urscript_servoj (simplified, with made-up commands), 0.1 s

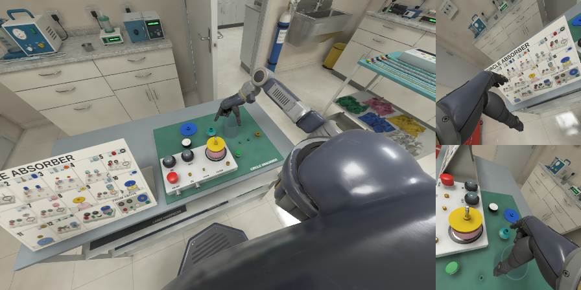R joints 69 68 -73 78 95 -78 -38, 498 -323 141, -13 12 -98, 71 70 0, 71, tips 15 -12 123, 15 104 124, 6 43 74, -10 40 66, -22 39 60. L joints -91 -67 146 124 83 -114 16, 319 370 309, 0 0 -100, -100 0 0, 96, tips 15 12 123, 21 -106 124, 4 -106 125, -13 -107 122, -28 -104 102. Torso joints 557. Base. Head -30 54. Camera 96 -37 629, 51 -30 -81, -50 -86 0
right: servoj([1.2039, 1.1799, -1.2709, 1.3651, 1.6567, -1.3674, -0.6629])
right: rq_move(66)
right: set_thumb([0.015, -0.012, 0.123])
right: set_index([0.015, 0.104, 0.124])
right: set_middle([0.006, 0.043, 0.074])
right: set_ring([-0.010, 0.040, 0.066])
right: set_little([-0.022, 0.039, 0.060])
left: servoj([-1.5843, -1.1641, 2.5466, 2.1666, 1.4437, -1.9858, 0.2797])
left: rq_move(0)
left: set_thumb([0.015, 0.012, 0.123])
left: set_index([0.021, -0.106, 0.124])
left: set_middle([0.004, -0.106, 0.125])
left: set_ring([-0.013, -0.107, 0.122])
left: set_little([-0.028, -0.104, 0.102])
set_torso([0.557])
set_base([0.000, 0.000, 0.0000])
set_head([-0.5280, 0.9410])

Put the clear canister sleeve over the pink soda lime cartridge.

right: servoj([1.1628, 1.1997, -1.2426, 1.2465, 1.6790, -1.3965, -0.7637])
right: set_index([0.015, 0.106, 0.124])
right: set_little([-0.021, 0.039, 0.059])
set_base([0.000, 0.000, 0.0001])
